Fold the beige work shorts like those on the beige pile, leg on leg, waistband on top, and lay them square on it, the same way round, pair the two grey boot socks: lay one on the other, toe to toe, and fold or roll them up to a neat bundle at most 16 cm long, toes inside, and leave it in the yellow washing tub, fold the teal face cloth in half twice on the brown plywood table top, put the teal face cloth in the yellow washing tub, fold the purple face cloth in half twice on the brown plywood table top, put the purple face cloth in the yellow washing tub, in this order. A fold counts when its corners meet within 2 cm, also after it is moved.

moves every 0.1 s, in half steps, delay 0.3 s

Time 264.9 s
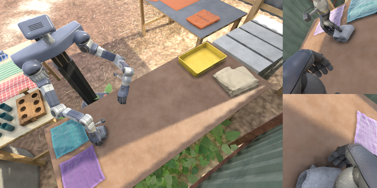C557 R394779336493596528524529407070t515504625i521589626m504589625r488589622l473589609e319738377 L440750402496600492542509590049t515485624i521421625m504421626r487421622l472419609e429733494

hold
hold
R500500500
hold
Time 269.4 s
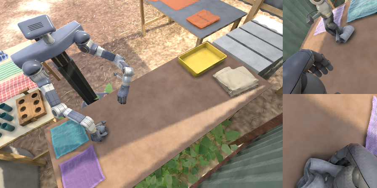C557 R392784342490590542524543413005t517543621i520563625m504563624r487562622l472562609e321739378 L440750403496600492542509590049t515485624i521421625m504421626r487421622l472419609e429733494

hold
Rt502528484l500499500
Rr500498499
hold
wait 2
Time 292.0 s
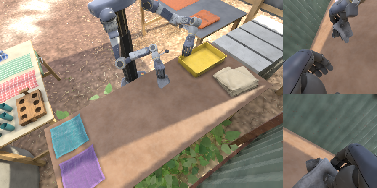C557 R529737447511589457523455414007t517541622i517563626m504561626r488556620l472557609e442726484 L579722496496600492542509590049t515485624i521421625m504421626r487421622l472419609e568704587

B512564500
B511562500
B511560500
B510557500
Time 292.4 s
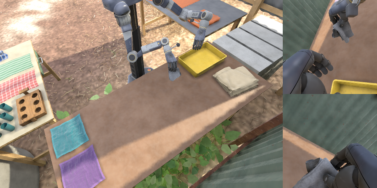C557 R554737463511589457523455414007t517541622i517563626m504561626r488556620l472557609e466726500 L604722513496600492542509590049t515485624i521421625m504421626r487421622l472419609e593704604

B510555500
B510552500
B509549499
B508546500
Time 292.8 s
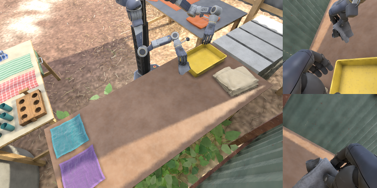C557 R573737476511589456523455414007t517541622i517563626m504561626r488556620l472557609e483726511 L623722526496600492542509590049t515485624i521421625m504421626r487421622l472419609e609704615

B508543500
B508540500
B507536500
B506532500
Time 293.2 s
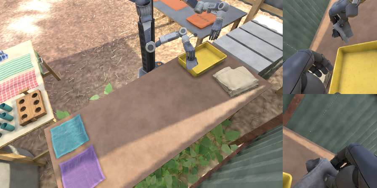C557 R591737488511589457523455414007t517541622i517563626m504561626r488556620l472557609e501726524 L641722538496600492542509590049t515485624i521421625m504421626r487421622l472419609e628704627

B505528500
B504525500
B504521500
B503516500
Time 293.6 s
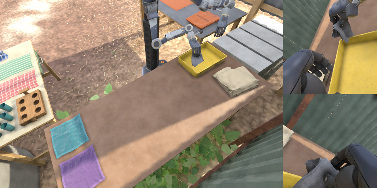C557 R604737497511589456523455414007t517541622i517563626m504561626r488556620l472557609e515726533 L654722546495600492542509590049t515485624i521421625m504421626r487421622l472419609e641704636

B502512500
B501508500
B501504500
hold
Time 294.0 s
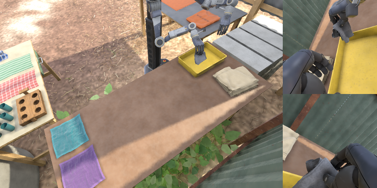C557 R611737502511589456523455414007t517541622i517563626m504561626r488556620l472557609e523726538 L661722551495600492542509590049t515485624i521421625m504421626r487421622l472419609e649704642

L496498500
hold
hold
hold
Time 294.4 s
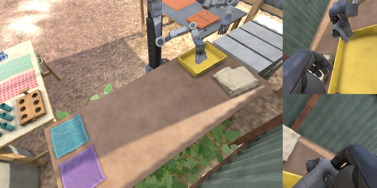C557 R612737503511589457523455414007t517541622i517563626m504561626r488556620l472557609e525726540 L662722552496600492542509590049t515485624i521421625m504421626r487421622l472419609e651704643

hold
R498500499
R498502499500498500500
R499504497500496500500
